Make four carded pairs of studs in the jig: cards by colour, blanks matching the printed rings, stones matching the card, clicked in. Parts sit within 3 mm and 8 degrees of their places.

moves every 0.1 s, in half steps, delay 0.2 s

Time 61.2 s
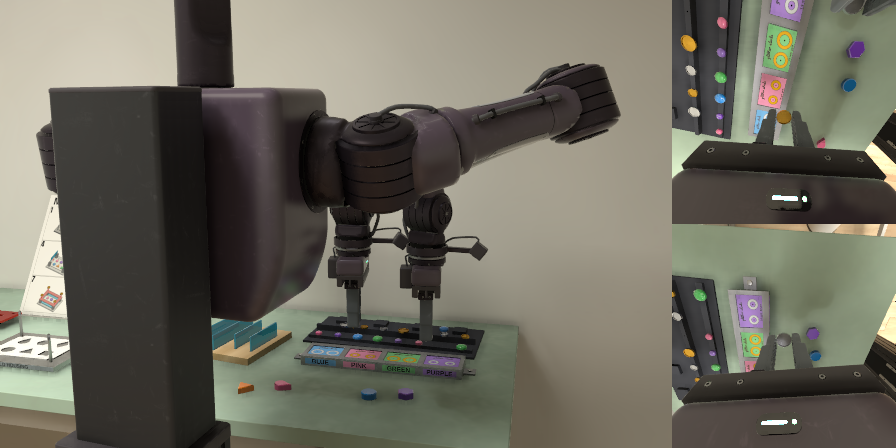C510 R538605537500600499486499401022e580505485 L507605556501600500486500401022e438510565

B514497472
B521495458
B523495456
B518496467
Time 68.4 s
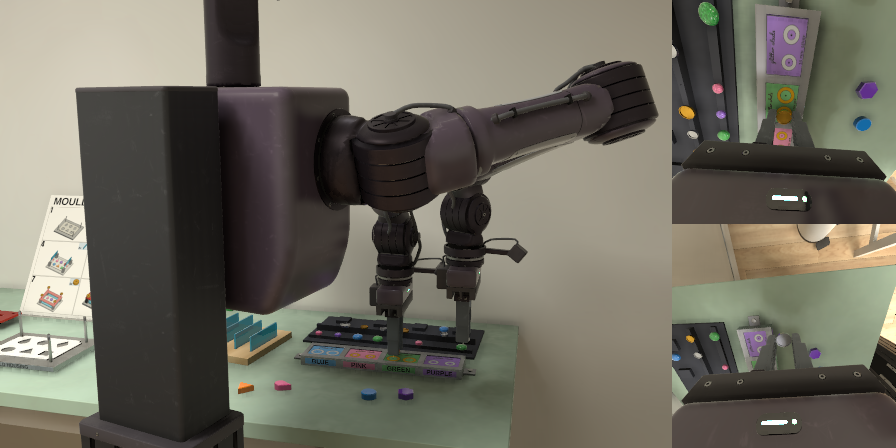C510 R553604533500600500472500404022e588505477 L526618556500600500472500404022e460517574

L496506498
hold
hold
L498500499
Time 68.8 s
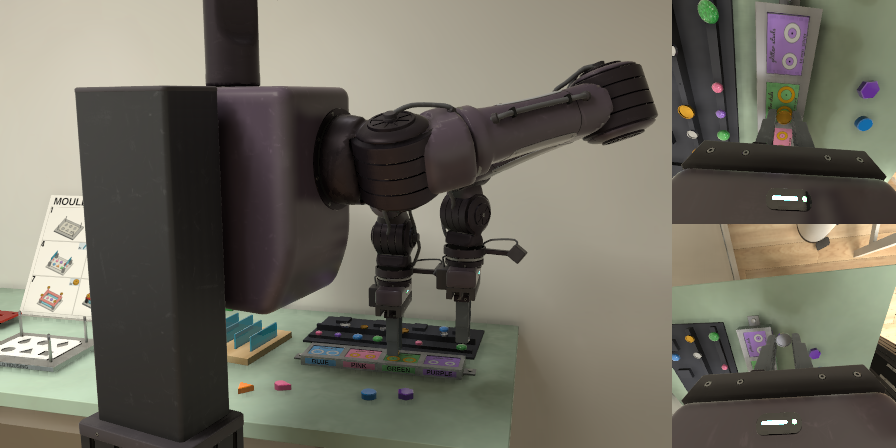C510 R553604533500600500472500404022e588505477 L526619556501600500472500404022e460518574

L496496498
L497496497
L498496495
L497498497
L496500498
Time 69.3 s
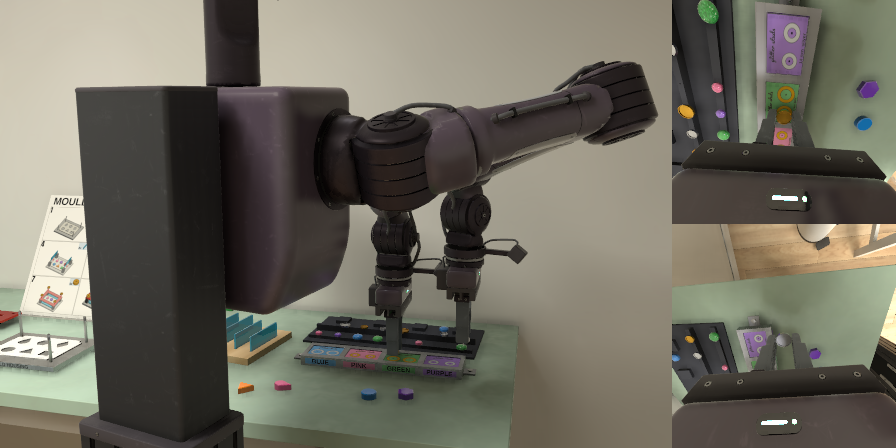C510 R553605534500600500472500404022e588505477 L526618556500600500472500404022e460518574

L498504499
L498506499
hold
hold
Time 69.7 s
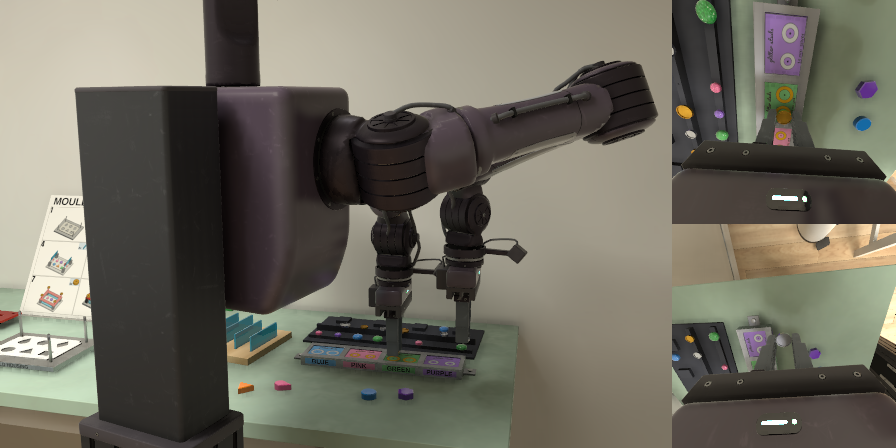C510 R553604534500600500472500404022e588505477 L526619556500600500472500404022e461518574

L496500498
L496496498
L496496500
L495496502
L495498502
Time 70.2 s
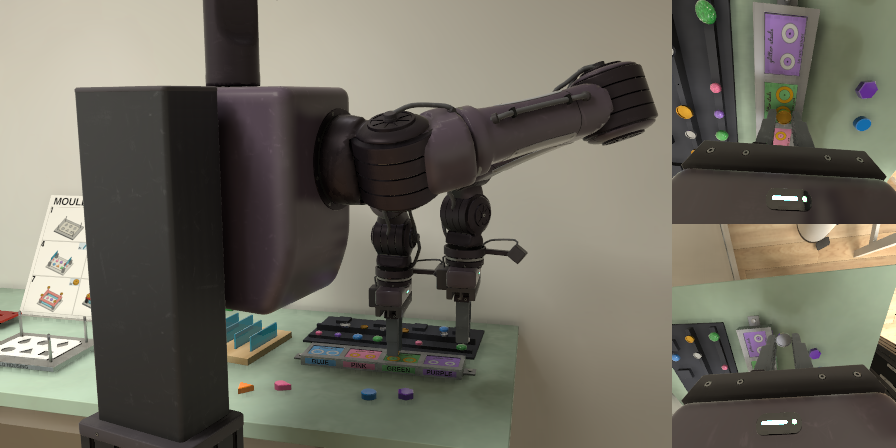C510 R553605534500600500472500404022e588505477 L526618556500600500472500404022e460518574

L496500500
L496504498
L498506499
L498506499
